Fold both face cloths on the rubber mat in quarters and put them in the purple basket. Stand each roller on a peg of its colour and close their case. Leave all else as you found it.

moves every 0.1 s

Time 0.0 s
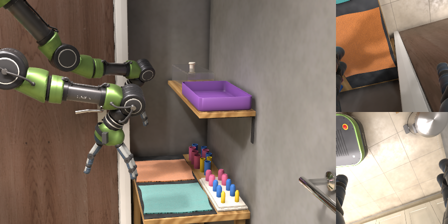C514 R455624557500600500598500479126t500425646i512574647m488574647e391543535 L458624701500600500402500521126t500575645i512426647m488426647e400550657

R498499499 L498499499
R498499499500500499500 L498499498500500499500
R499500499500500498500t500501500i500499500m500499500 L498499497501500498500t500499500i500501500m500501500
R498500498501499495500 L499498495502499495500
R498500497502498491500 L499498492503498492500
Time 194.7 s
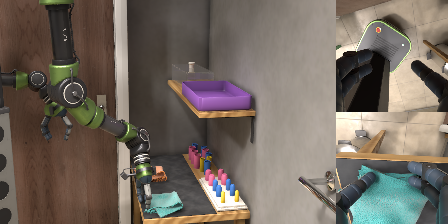C514 R479679620505600503470499595046t500468645i512531646m488532646e417570595 L387632672500600500598500481055t500537645i512464647m488464646e290561649

R499501502500501500500m500507500
R499501502t500493500
Rt500494500
hold
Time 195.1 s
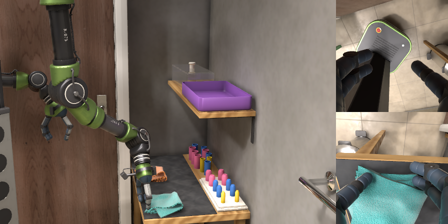C514 R479680621505600502471499596055t500463645i512533646m488537646e418570595 L387632672500600500598500481055t500537645i512464647m488464646e290561649

Rt500502500i500498500m500499500
Rt500509499i500494499m500494500
Rt500515498i500490499m500489499
Rt500515497i500490498m500489498
Rt500510498i500493499m500492499
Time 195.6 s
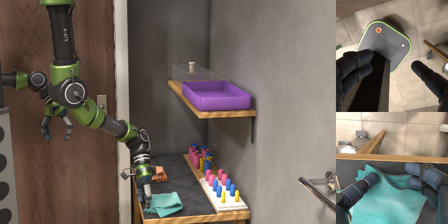C514 R479680621505600502471499596035t500475644i512525645m488529645e418570595 L387632672500600500598500481055t500537645i512464647m488464646e290561649

Rt500505500i500495500m500494500
hold
Rt500500501m500498500
Rt500500501
Rm500499500
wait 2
Rt500499501i500502501
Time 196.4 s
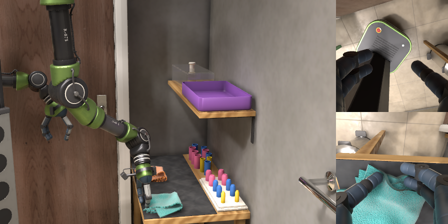C514 R479680621505600502471499596026t500478644i512520645m488524646e418570595 L387632672500600500598500481055t500537645i512464647m488464646e290561649

Rt500496501i500504501m500501501
Rt500494501i500506501m500502501
Rt500494501m500502501
Rt500494501m500502501
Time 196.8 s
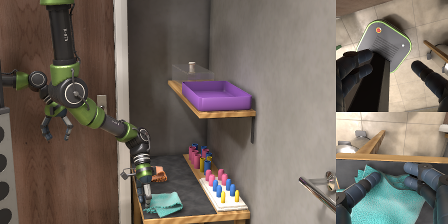C514 R479680621505600502471499596033t500475645i512526646m488525646e418570595 L387632672500600500598500481055t500537645i512464647m488464646e290561649

Rt500492500i500504500m500505500
Rt500492500m500505500
Rt500493500m500505500
Rt500495501
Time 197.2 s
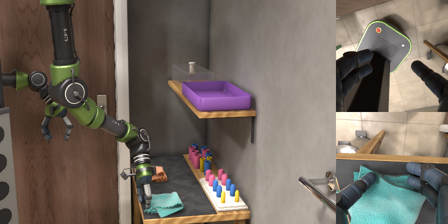C514 R479680621505600502471499596044t500468645i512529646m488530647e418570595 L387632672500600500598500481055t500537645i512464647m488464646e290561649

Rt500494501i500503500m500503500
Rt500494501m500502500
Rt500492500i500504500m500503500
Rt500493500i500503500
Rt500493500i500504500m500504500
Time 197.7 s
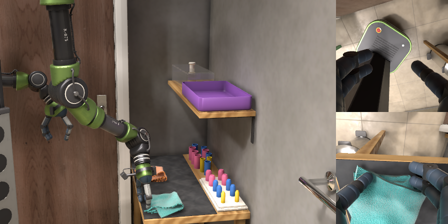C514 R479680621505600502471499596052t500463645i512532646m488533646e418570595 L387632672500600500598500481055t500537645i512464647m488464646e290561649

R500500500m500503500
R500500501t500493500i500504500m500504500
R499500502t500494500
R499500502t500493500i500504500m500504500
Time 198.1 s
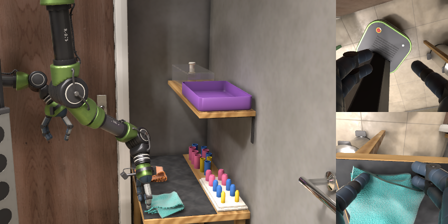C514 R479680622505600502471499596060t500459645i512536646m488537646e418570595 L387632672500600500598500481055t500537645i512464647m488464646e290561649

R499500502t500495500
R499500502t500494500i500504500m500504500
R499500502t500496500
R499500502500501500500t500495500i500504500m500504500
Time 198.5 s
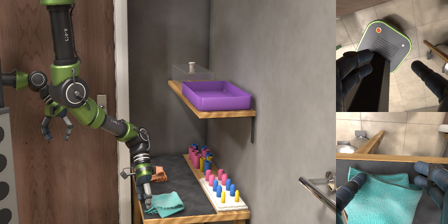C514 R478680623505600502471499596068t500454645i512540646m488540646e418570596 L387632672500600500598500481055t500537645i512464647m488464646e290561649

R499500502
R499500502t500495500i500504500m500504500
R499500502
R499500502t500497500
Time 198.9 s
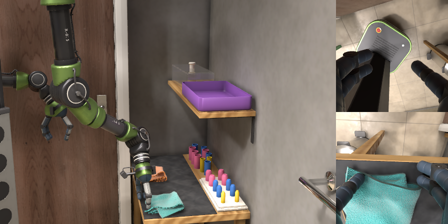C514 R478680624505600502471499596075t500451645i512544646m488544646e419570596 L387632672500600500598500481055t500537645i512464647m488464646e290561649

Rt500499500
hold
R500498499t500501500
R500496499t500502500
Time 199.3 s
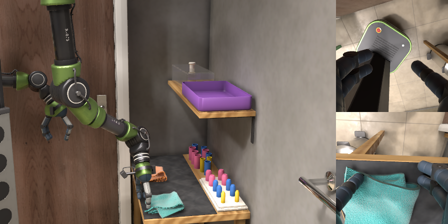C514 R478679624505600502471499596077t500451645i512544646m488545646e419570596 L387632672500600500598500481055t500537645i512464647m488464646e290561649

R500492500
R500489500t500503500
R500487500500499500500
R501486499500498500500
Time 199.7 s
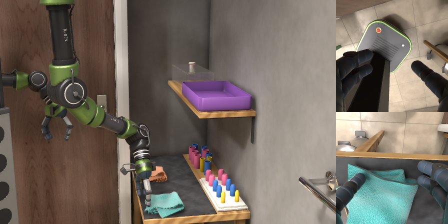C514 R478676624505600502471499596074t500453645i512544646m488545646e417570595 L387632672500600500598500481055t500537645i512464647m488464646e290561649

R502485499500496500500
R503486498500495500500
R504487499500494500500
R504489499500494500500
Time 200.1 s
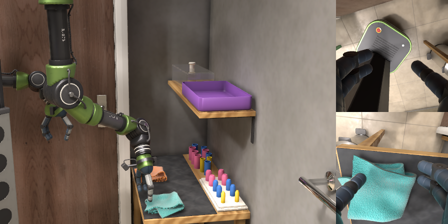C514 R479671624504600502465499594074t500454645i512544646m488545646e414570592 L387632672500600500598500481055t500537645i512464647m488464646e290561649

R503491499500495500500
hold
R501497499500498500500
hold
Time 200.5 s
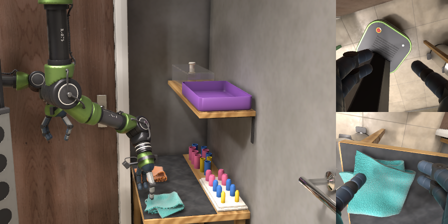C514 R480669623504600502462499592074t500454645i512544646m488545646e413570591 L387632672500600500598500481055t500537645i512464647m488464646e290561649

hold
hold
R501499500500498500500
R503498500499496500500t500501500m500499500
R508496500499492501500
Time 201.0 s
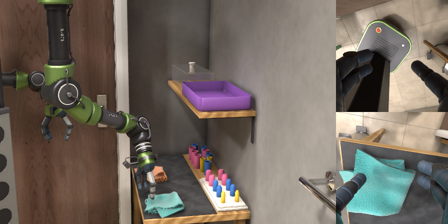C514 R480669623504600502460500591073t500454645i512544646m488545646e413570591 L387632672500600500598500481055t500537645i512464647m488464646e290561649

R512495500499488501500i500499500
R515494499499484502500t500501500
R517494499499481502500
R518494499500480503500t500505500i500497500m500496500
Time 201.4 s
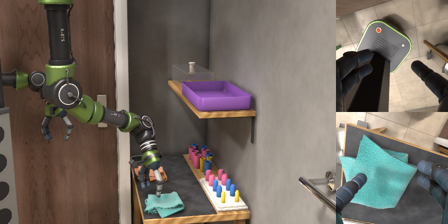C514 R485667623501600501445500583072t500455645i512544646m488544646e414570592 L387632672500600500598500481055t500537645i512464647m488464646e290561649

R519495499500479503500t500501500i500499500m500499500
R518496499500479503500t500504500i500496500m500496500
R518497499500479503500t500500501i500499500m500499500
R517498499500479503500t500500501
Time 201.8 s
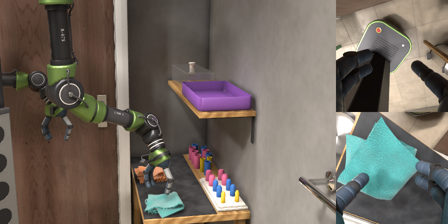C514 R491666623497600501426497567066t500458645i512541646m488541646e415570593 L387632672500600500598500481055t500537645i512464647m488464646e290561649

R517498499500479503500t500499500
R517499498500479503500
R516500499501479503500i500499500m500499500
R516502499502479503500t500501500
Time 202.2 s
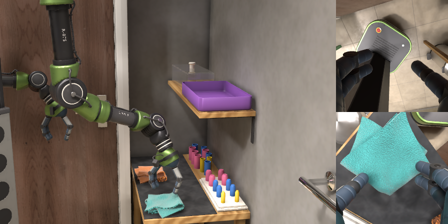C514 R497666623492600500412493546067t500457646i512541646m488541646e418570595 L388632672500600500598500481055t500537645i512464647m488464646e290561649

R515504500502479504500
R515505499501480504500
R515506499502480503500
R515507499502479503500t500501500
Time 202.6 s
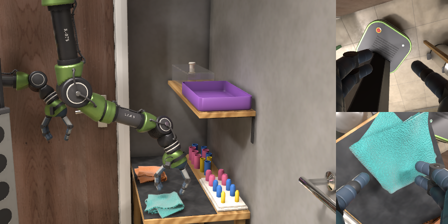C514 R503668623487599499404488523065t500458646i512541646m488541647e423570597 L388632672500600500598500481055t500537645i512464647m488464646e290561649

R514508499502480504500
R514508499502481503500t500504500i500497500m500497500
R511508499502483503500t500501500i500499500m500499500
R508506499502487502500
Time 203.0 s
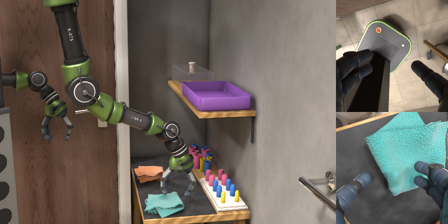C514 R507671623483599498401483500061t500460646i512539646m488539647e429569598 L388632672500600500598500481055t500537645i512464647m488464646e290561649

R505504499502492502500
R502502499501496501500
hold
hold
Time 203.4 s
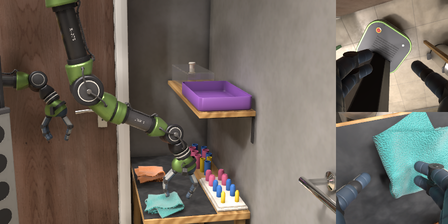C514 R509672622482598498402482493062t500460646i512539646m488539647e432569599 L388632672500600500598500481055t500537645i512464647m488464646e290561649

hold
R499501500
R499503500
R499507500
R499509500
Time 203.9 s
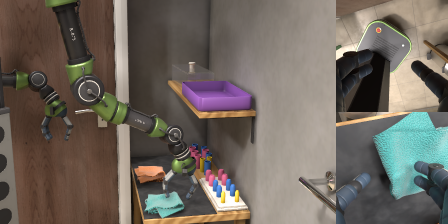C514 R509673623482598498402482493062t500460646i512539646m488539647e433568599 L388632672500600500598500481055t500537645i512464647m488464646e290561649

R498512499
R498512499
R498511499
R499509500
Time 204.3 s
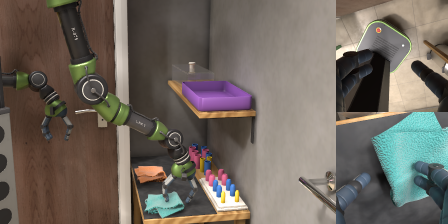C514 R508677622482598498402482493062t500460646i512539646m488539647e435568600 L388632672500600500598500481055t500537645i512464647m488464646e290561649

R499506500
R499504500t500501500i500499500m500499500
R498502499t500505499i500496500m500496500
R497501499500500501500t500503500i500497500m500497500
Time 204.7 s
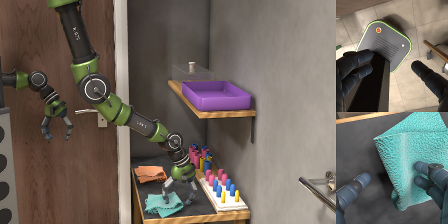C514 R508679622482598498402482493060t500461645i512539646m488538646e437567601 L388632672500600500598500481055t500537645i512464647m488464646e290561649

R496500499t500503500i500497500m500497500
R497500499500500502500t500507499i500494499m500494499
R497500499t500501500i500499500m500499500
R497500499500500502500t500505499i500496500m500496500
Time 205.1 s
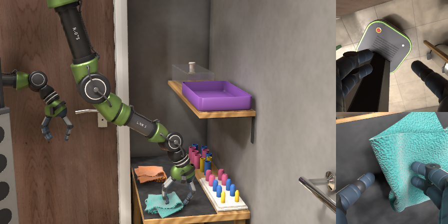C514 R507679622480598498402480493050t500467645i512535646m488535646e437567601 L388632672500600500598500481055t500537645i512464647m488464646e290561649

R497500500t500501501
R497500500500500502500t500503500i500498500m500498500
R497500500500500502500t500507499i500495500m500495500
R497499499500500502500t500503500
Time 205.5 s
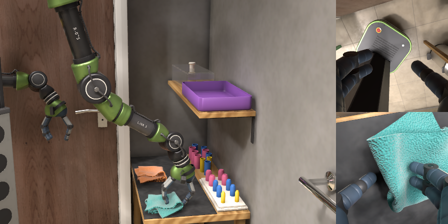C514 R506679622477597498403477493044t500470645i512532646m488532646e438567601 L388632672500600500598500481055t500537645i512464647m488464646e290561649

R496500499500500502500t500500501i500500501m500500501
R497500499500500503500t500503500i500497500m500497500
R496500500499500503500t500502500i500497500m500497500
R496500500499500503500t500503500i500498500m500498500
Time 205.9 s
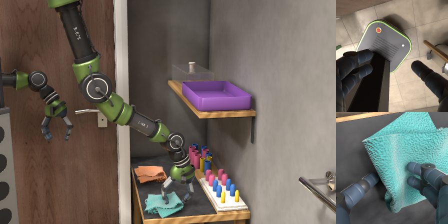C514 R505679622474597498404474493038t500473645i512528646m488528646e439567601 L388632672500600500598500481055t500537645i512464647m488464646e290561649

R496500500500500503500t500506498i500495499m500495499
R497500499500500503500t500504500i500496500m500496500
R497499499500500504500i500496501m500496501
R497499499500500504500t500502501i500497501m500497501
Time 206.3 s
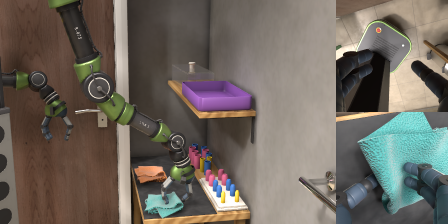C514 R504679622470596498405470493029t500477645i512524646m488524646e440566602 L388632672500600500598500481055t500537645i512464647m488464646e290561649

R497499500500500505500i500496501m500496501
R497500500499500505500t500502500i500498500m500498500
R497500499499500505500t500502500i500497500m500497500
R497500499500500504500t500504499i500496499m500497499
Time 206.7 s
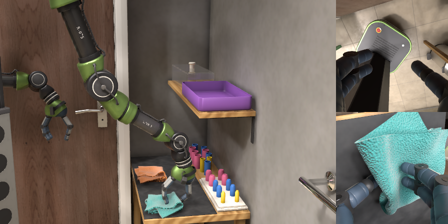C514 R504679622465594497407465493023t500479645i512520647m488520647e443565602 L388632672500600500598500481055t500537645i512464647m488464646e290561649

R497499499500500503500t500509497i500493498m500493498
R497499499t500513495i500489496m500490496
R497498499t500512496m500490497
hold
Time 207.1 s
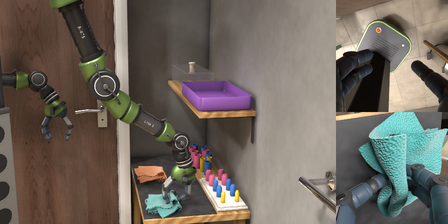C514 R503679622462593497408462493010t500488642i512515645m488515645e444565603 L388632672500600500598500481055t500537645i512464647m488464646e290561649

Ri500493498
R498499500i500492498m500492498
Rt500507498
hold
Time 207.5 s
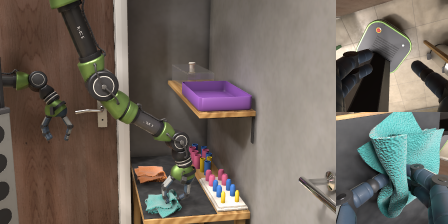C514 R502679622462593497408462493009t500488643i512514645m488514645e443565602 L388632672500600500598500481055t500537645i512464647m488464646e290561649

R499500499i500492497m500492497
Rt500508497m500491497
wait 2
R498498500500500499500
R498496500
R497492500500500497500i500491497
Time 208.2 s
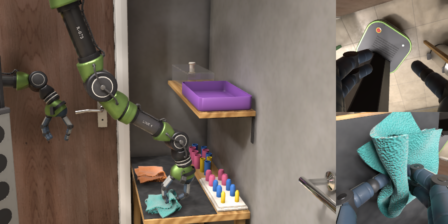C514 R502678622463593497407463493008t500488643i512514645m488514645e442566602 L388632672500600500598500481055t500537645i512464647m488464646e290561649

R496487499500500496500
R494483499500501495500
R494479500501501494500
R493478500501501494500
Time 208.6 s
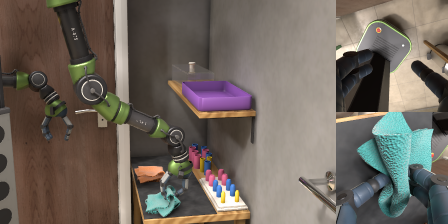C514 R501673622468595497406468494008t500488643i512513645m488514645e433568599 L388632672500600500598500481055t500537645i512464647m488464646e290561649

R493478500501501493500
R494478500500501494500
R494478501500501494500
R495478501500500494500
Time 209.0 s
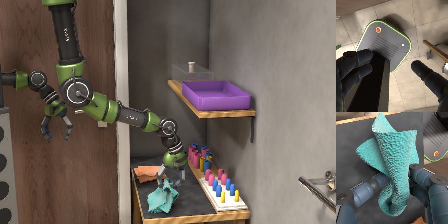C514 R499666622475597498403475495008t500488643i512513645m488513645e423570596 L388632672500600500598500481055t500537645i512464647m488464646e290561649

R494478501500500493500
R494478501501501493500
R494478502501501494500
R495478502501501494500
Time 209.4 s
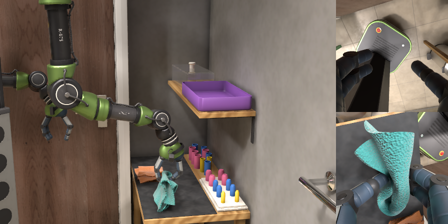C514 R497658623483599499402483495008t500488643i512513645m488513645e414570593 L388632672500600500598500481055t500537645i512464647m488464646e290561649

R495478503500500494500
R495479502500500494500
R495479503500500494500
R496480502500501494500
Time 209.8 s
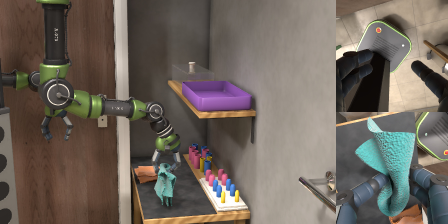C514 R496651624490600499401490495008t500488643i512513645m488513645e408570590 L388632672500600500598500481055t500537645i512464647m488464646e290561649

R496482502500501494500
R497487502
R498491501501500497500
hold
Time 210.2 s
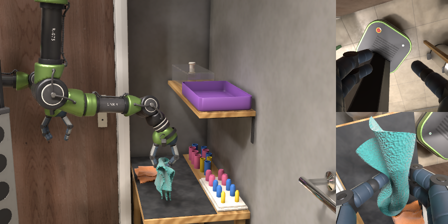C514 R495646625496600499400496496008t500488643i512513645m488513645e404569588 L387632672500600500598500481055t500537645i512464647m488464646e290561649

R500498500
R499499500500500500500t500509496
hold
hold
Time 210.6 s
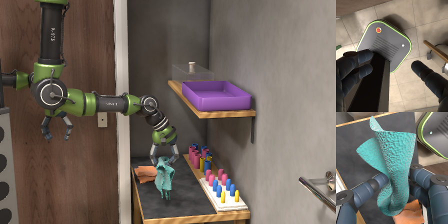C514 R495645625496600499400496496008t500488643i512513645m488513645e404569588 L388632672500600500598500481055t500537645i512464647m488464646e290561649

hold
R500500500
hold
hold
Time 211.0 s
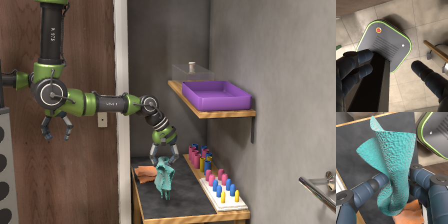C514 R495646625496600499400496496008t500488643i512513645m488513645e404569588 L387632672500600500598500481055t500537645i512464647m488464646e290561649

hold
hold
hold
hold
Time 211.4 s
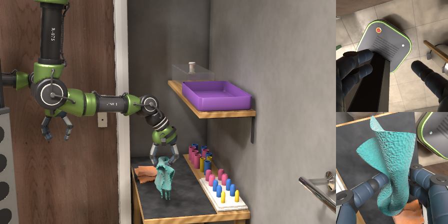C514 R495646625496600499400496496008t500488643i512513645m488513645e404569588 L387632672500600500598500481055t500537645i512464647m488464646e290561649

hold
hold
R499497500
R499494501
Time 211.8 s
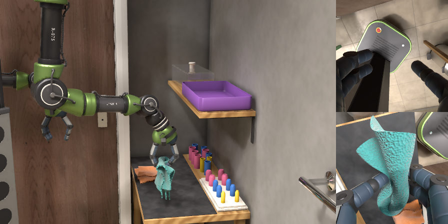C514 R495645625496600499400496496008t500488643i512513645m488513645e404569588 L387632672500600500598500481055t500537645i512464647m488464646e290561649

R499488503
R499482504500500499500
R499474507
R499468509500501498500
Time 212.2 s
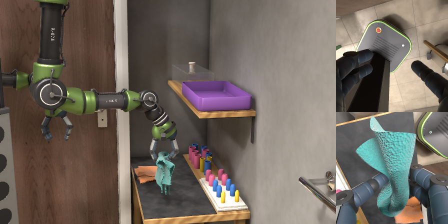C514 R495640626497600499400497496008t500488643i512513645m488513645e403569587 L388632672500600500598500481055t500537645i512464647m488464646e290561649

R499462511
R500459512500501498500
R500457513
R500456513501500498500
